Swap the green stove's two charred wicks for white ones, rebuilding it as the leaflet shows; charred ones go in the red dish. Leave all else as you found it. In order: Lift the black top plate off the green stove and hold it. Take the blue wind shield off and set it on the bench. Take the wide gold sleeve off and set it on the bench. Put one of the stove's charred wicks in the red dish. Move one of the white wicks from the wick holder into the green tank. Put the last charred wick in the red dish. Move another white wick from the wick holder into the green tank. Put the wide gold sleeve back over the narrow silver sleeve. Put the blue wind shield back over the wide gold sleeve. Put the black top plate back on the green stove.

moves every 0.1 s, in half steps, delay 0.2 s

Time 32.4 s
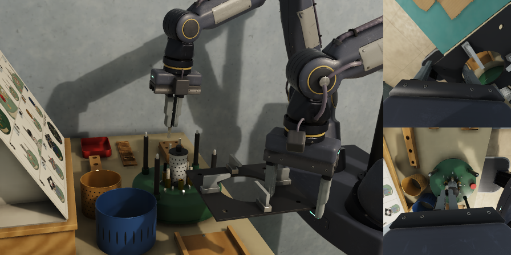C520 R490588499491600499592509538007e561499532 L549592412501600501412500547075e618498417

R441524593500486514500
R436524590500486514500
R432524589500486514500
R429522583498486514500
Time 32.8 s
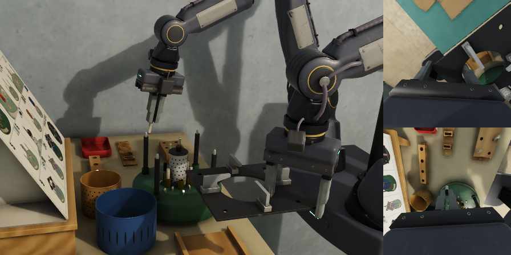C520 R477594519481598498586518548007e556501539 L549592412501600501412500547075e619498417

R424520580498486514500
R422520576500486512500
R418522577500486514500
R419522573500486514500
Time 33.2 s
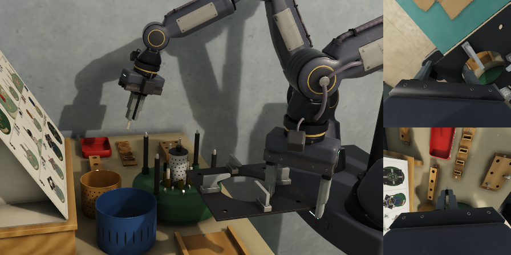C520 R460599536472596495578526557007e546506545 L549592412501600501412500547075e619498417

R419522573500486514500
R419526571500486514500
R426538564498486514500
R442548551498488513500
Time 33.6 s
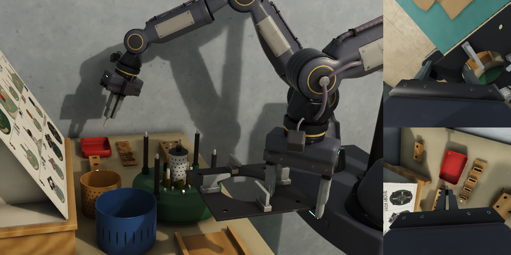C520 R443604552464593492569533564007e534516552 L549592412501600501412500547075e619498417

R465546530500492510500
R486532511501494506500
R498516502
hold
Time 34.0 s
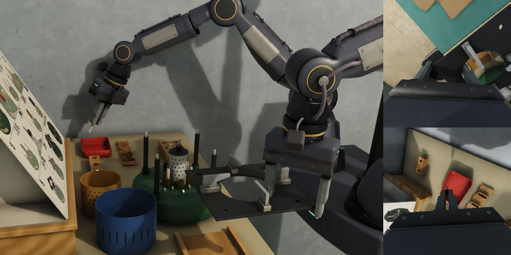C520 R434614559458590488562538569007e527524558 L549592412501600501412500547075e619498417

hold
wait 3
R502496498
hold
hold
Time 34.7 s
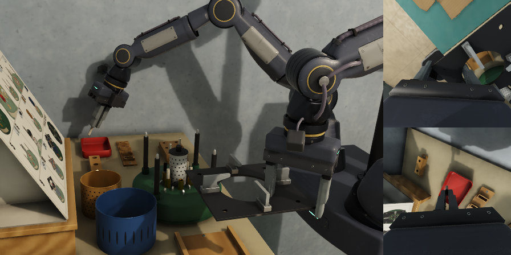C520 R434614559458590488562538569007e527525558 L549592412501600501412500547075e619498417

hold
R502512500
R502526498498500502500
R502538500
R502544502
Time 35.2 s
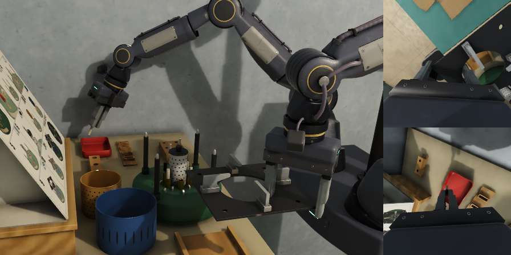C520 R434616559458590488562538569007e526526559 L549592412501600501412500547075e619498417

R502538500
R502526498
R502512500
hold
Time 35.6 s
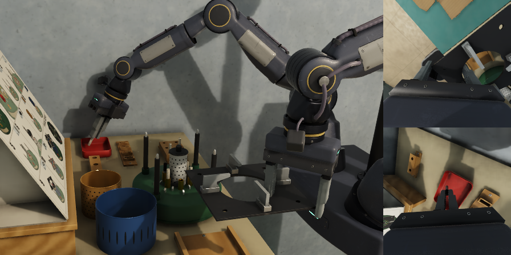C520 R433625559458590488561539569007e524529560 L549592412501600501412500547075e619498417

hold
hold
R502496500500500500511
hold
hold
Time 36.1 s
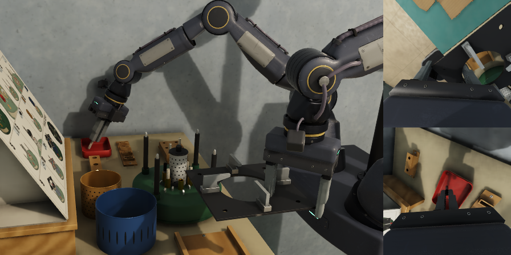C520 R433626559458590488562539569007e524530560 L549592412501600501412500547075e619498417

hold
hold
hold
R502492500
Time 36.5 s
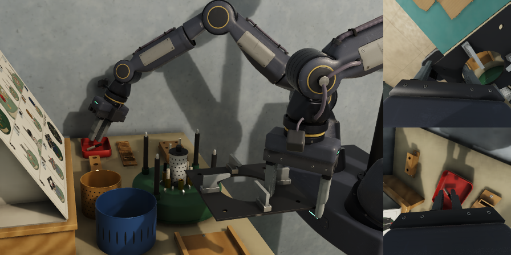C520 R433626559458590488562538569018e524530560 L549592412501600501412500547075e619498417

R502480500
R508466499502502498500
R518456497501506496500
R539458491500510490500
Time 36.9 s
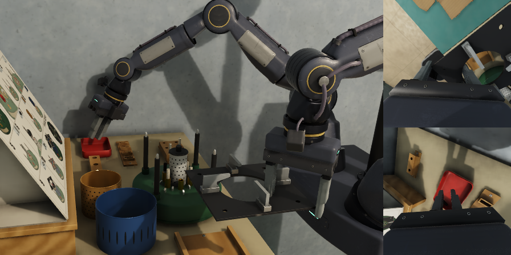C520 R434622559458590488562538569018e525527559 L549592412501600501412500547075e619498417

R567470486501514484500
R588486481501518480500
R604494478500522478500
R608498477502522477500
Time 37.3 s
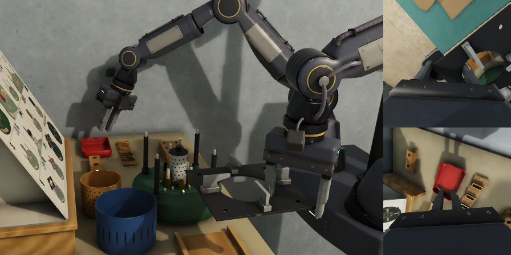C520 R446616556467594492572530562018e532518554 L549592412501600501412500547075e619498417

R608498477502520477500
R609498475502522475500
R609498475502522475500
R605498476500520478500
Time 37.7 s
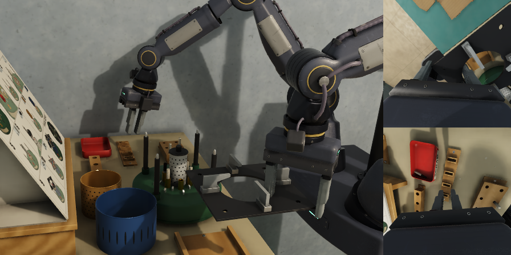C520 R469615551482598498585517549018e541509548 L549592412501600501412500547075e619498417

R600498479501518480500
R580498484501516482500
R553498489500510488500
R527500493501506494500
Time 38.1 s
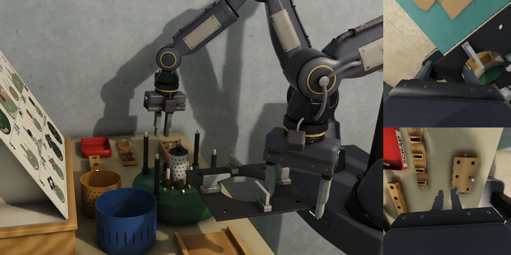C520 R489615547496600500593503537018e550504546 L549592412501600501412500547075e618498417

hold
R504498499500500498500
R502498502
hold
